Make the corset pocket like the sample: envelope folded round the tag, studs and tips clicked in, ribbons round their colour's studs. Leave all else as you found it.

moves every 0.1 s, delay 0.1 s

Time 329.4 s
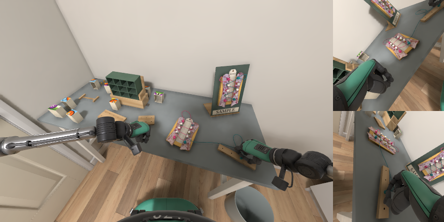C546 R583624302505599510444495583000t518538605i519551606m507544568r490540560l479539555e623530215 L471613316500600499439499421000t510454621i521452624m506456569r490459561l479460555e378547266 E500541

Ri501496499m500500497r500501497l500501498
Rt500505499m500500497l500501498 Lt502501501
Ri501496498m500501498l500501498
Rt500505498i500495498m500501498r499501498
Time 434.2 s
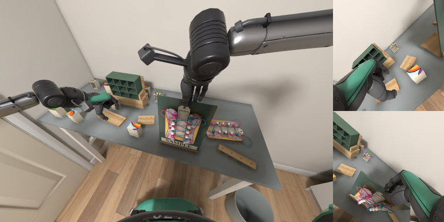C546 R513556321500600500523500597000t516537624i522551625m505550625r488550621l473552609e592501283 L433589338504600508457509410034t515487624i515420625m506457575r490460567l479461560e369533246 E500541

hold
hold
hold
R499499499
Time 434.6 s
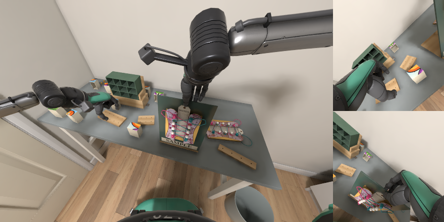C546 R513556321500600500523500597000t516537624i522551625m504550625r487549621l473552609e592501283 L433589338504600508457509410034t515487624i515420625m506457575r490460567l479461560e369533246 E500541

hold
hold
R500501500500501499500
R500502502
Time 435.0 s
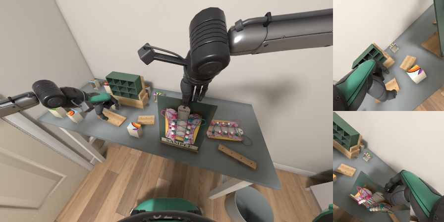C546 R513556321500600500523500597000t516537624i522551625m504550625r487549621l473552609e591500283 L433589338504600508457509410034t515487624i515420625m506457575r490460567l479461560e369533246 E500541

R501503506499501500500
R503503511497501501500t500524489r501497498
R504504515496500501500
R504504518496500501500
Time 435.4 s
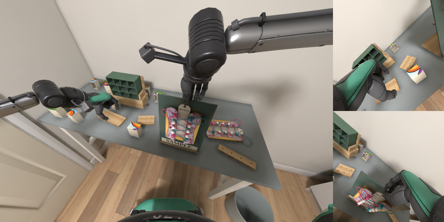C546 R514556324500600497524503597000t516537624i522551625m504550625r488549621l473552609e592502284 L433589338504600508457509410034t515487624i515420625m506457575r490460567l479461560e369533247 E500541

R505505518495500501500
R505505518495500501500
R505506519495500501500
R505506519495500501500
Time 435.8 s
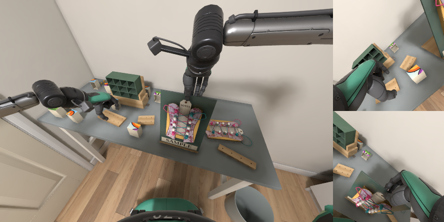C546 R516558331498600490524510597000t516537624i522551625m504550625r488550621l473552609e592505285 L433589338504600508457509410034t515487624i515420625m506457575r490460567l479461560e369533247 E500541

R504506517496500501500
R504506516496500501500e497502503
R504505514496500500500
R503504512497500500500
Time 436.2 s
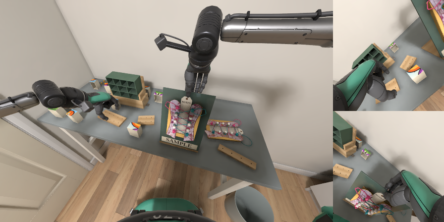C546 R518560338496599483524517596000t516537624i522551625m504551625r488550621l473552609e591506286 L433589338504600508457509410034t515487624i515420625m506457575r490460567l479461560e369533246 E500541

R502504510498500501500
R502503507
R501501503499501500500
hold
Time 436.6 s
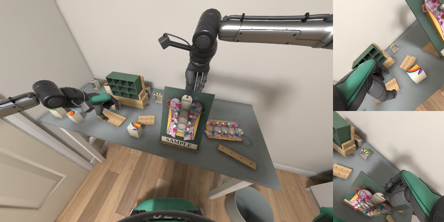C546 R519561342495598481523520595000t516537624i522551625m504551625r488551621l473552609e591507287 L433589338504600508457509410034t515487624i515420625m506457575r490460567l479461560e369533246 E500541

R500500500
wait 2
R500501500t501516494i498491496m500496498r501497499
R500501501t500504499i499498499m500499499r500499500
Rt500499500i500501500m500501500r500501500l500501500
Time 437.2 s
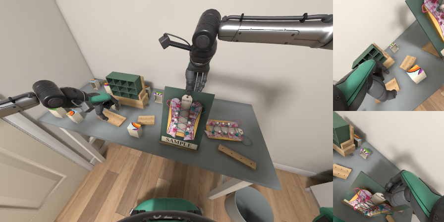C546 R519561342495598480524520595000t516537624i522551625m504551626r488551621l473552609e591508287 L433589338504600508457509410034t515487624i515420625m506457575r490460567l479461560e369533247 E500541

R500501501t500499500i501501500m500501500r500501500l500502500
R500501501t500499500i501502500m500502500r500502499l500503500
R500500501t500498500i500502500m500503500r500503500l500503500
R501500501t500493500i500509500m500509500r500509500l498509500
